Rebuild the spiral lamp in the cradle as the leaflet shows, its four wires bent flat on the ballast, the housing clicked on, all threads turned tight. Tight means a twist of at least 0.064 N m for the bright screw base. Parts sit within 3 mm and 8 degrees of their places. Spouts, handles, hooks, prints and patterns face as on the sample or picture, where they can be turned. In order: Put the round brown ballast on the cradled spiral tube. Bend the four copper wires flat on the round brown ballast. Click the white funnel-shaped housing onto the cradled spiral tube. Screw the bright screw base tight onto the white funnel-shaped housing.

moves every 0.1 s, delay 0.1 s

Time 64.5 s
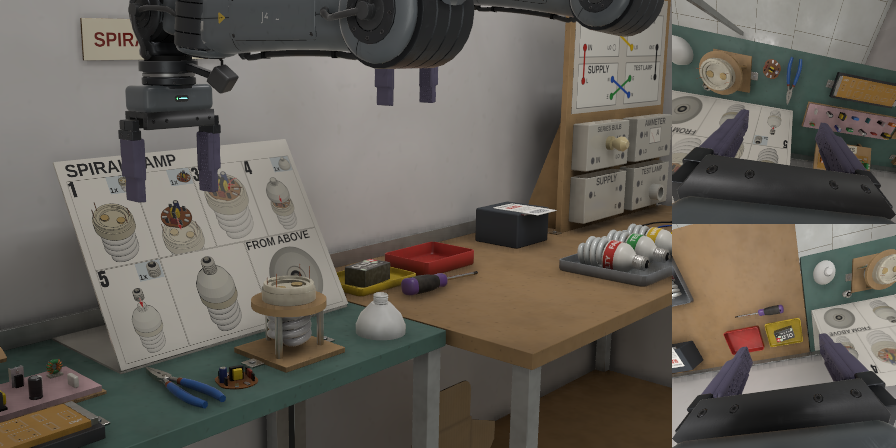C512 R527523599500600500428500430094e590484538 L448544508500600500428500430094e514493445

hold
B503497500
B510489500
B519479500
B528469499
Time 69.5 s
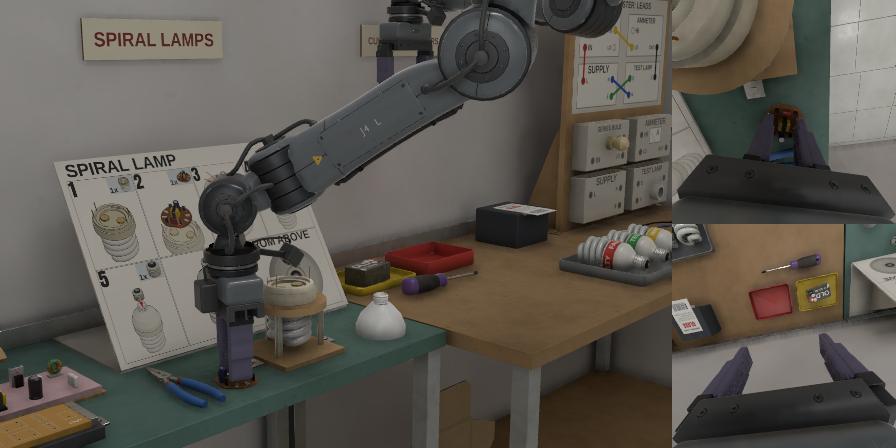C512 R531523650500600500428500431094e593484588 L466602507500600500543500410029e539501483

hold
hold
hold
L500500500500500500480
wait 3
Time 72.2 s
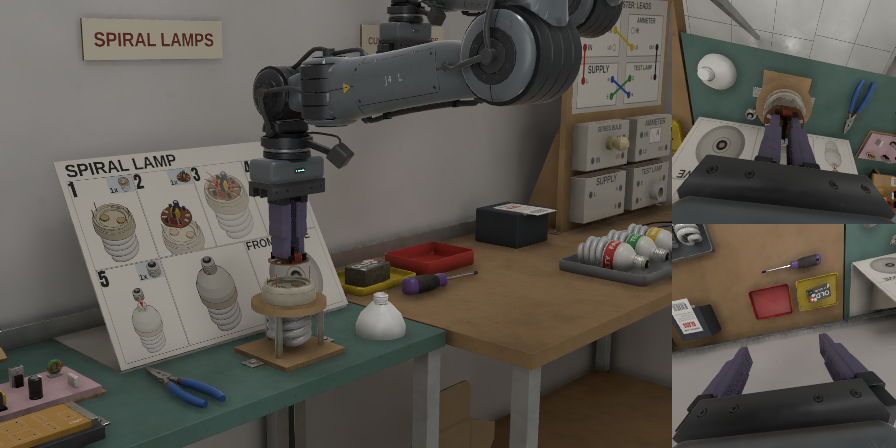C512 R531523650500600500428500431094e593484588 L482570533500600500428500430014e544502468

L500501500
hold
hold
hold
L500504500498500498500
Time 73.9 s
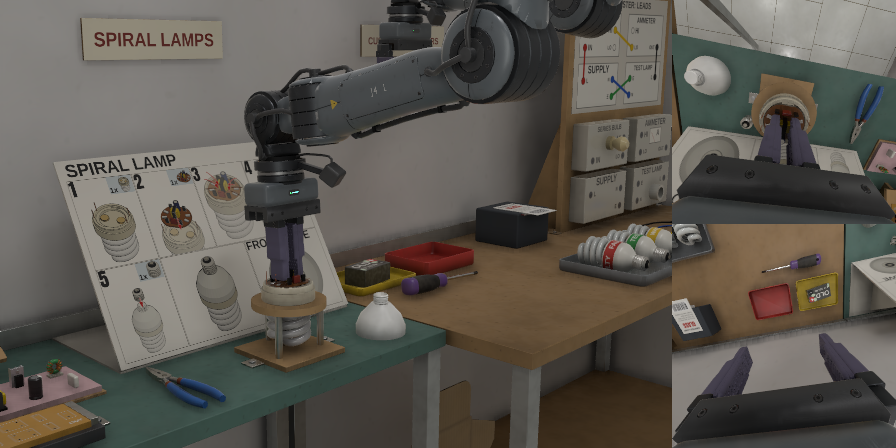C512 R531523650500600500428500431094e593484588 L481578533504600496428500430014e540502473

L501501499503500504500
L500501499502500502500
L500500500
hold
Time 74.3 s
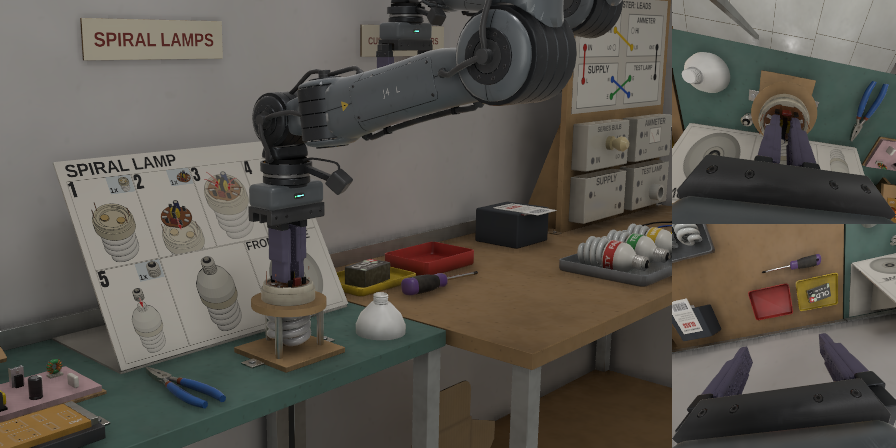C512 R531523650500600500428500431094e593484588 L481578533500600500428500430014e544502470

hold
L500500500500500500512
hold
hold
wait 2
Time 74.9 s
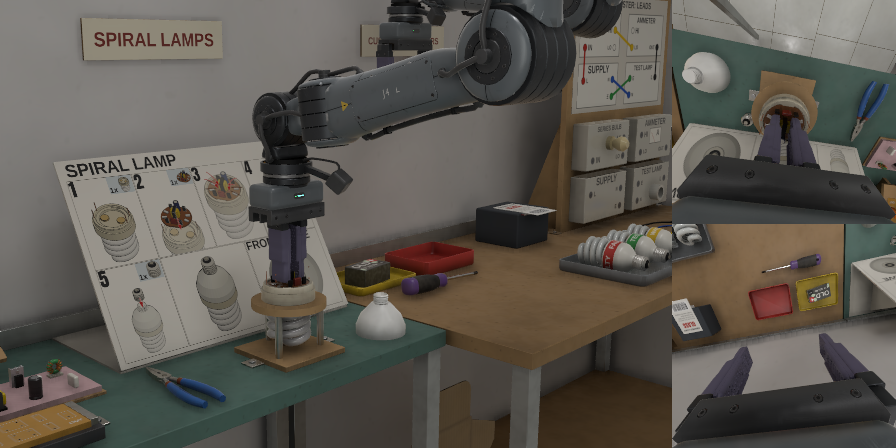C512 R531523650500600500428500431094e593484588 L482578533500600500428500430021e544502470

hold
L500499500
L500495500
L500490500
L500488500
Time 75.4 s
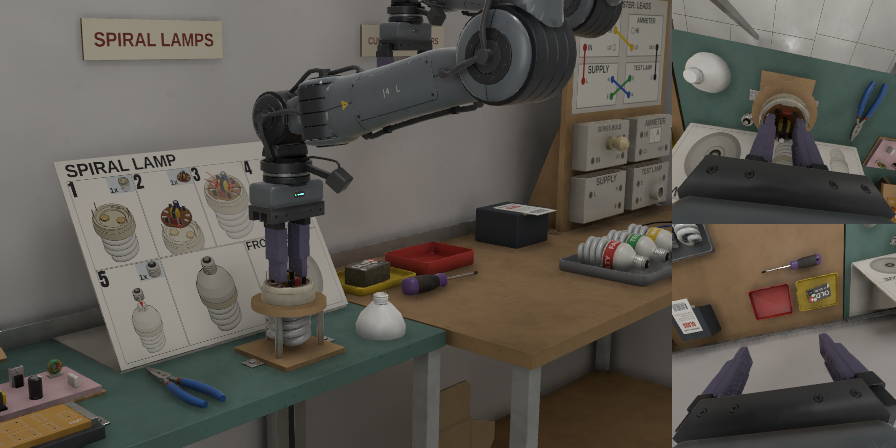C512 R531523650500600500428500431094e593484588 L482577533500600500428500430026e544502470

L500488501
L500493500
L500498500
hold
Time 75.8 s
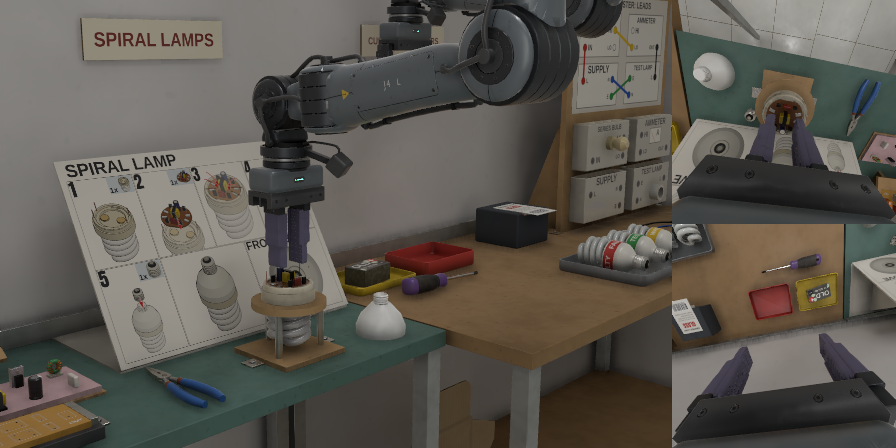C512 R531523650500600500428500431094e593484588 L481572533500600500428500430026e544502469

hold
L500500500500500500540
L500500500500500500540
L500500500500500500540
L500500500500500500540
L500500500500500500540
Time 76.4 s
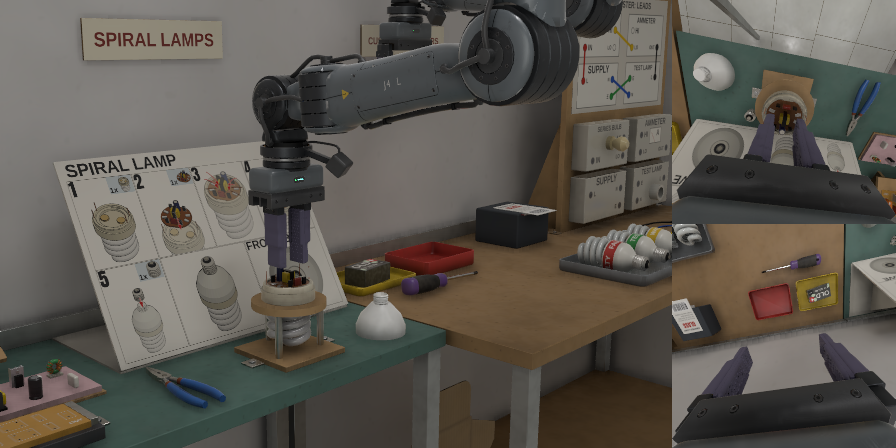C512 R531523650500600500428500431094e593484588 L482572533500600500428500430036e544502469

L500500500500500500531
hold
hold
L500501500
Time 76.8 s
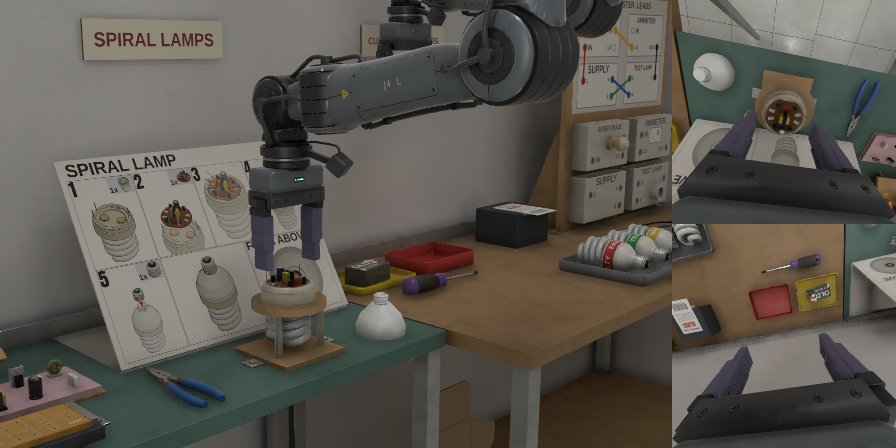C512 R531523650500600500428500431094e593484588 L482572533500600500428500430074e544502469

L500504500
L500507500
L500508500
L500508499
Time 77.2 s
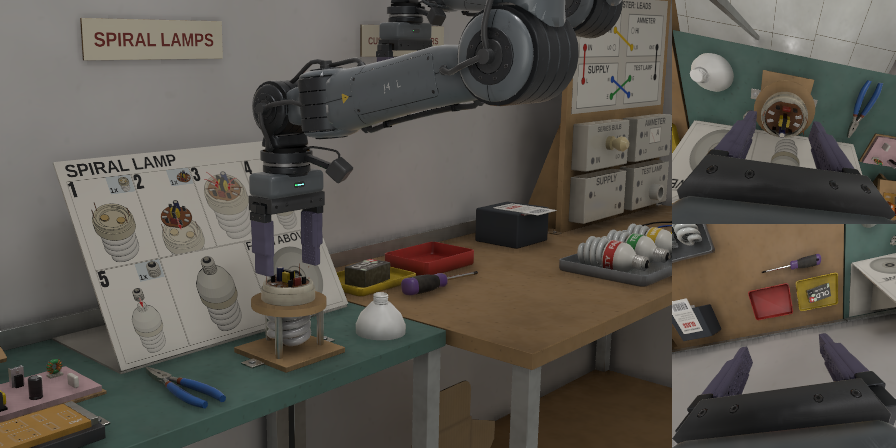C512 R531523650500600500428500431094e593484588 L482575533500600500428500430074e544502469

L500505499
hold
hold
L500500500500500500460
L500500500500500500460
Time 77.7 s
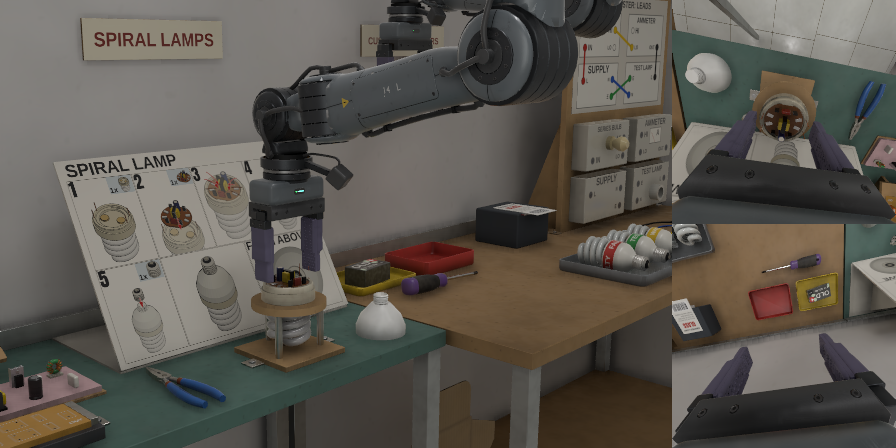C512 R531523650500600500428500431094e593484588 L482576533500600500428500430074e544502470

L500500500500500500460
L500500500500500500460
L500500500500500500490
L500500500500500500490
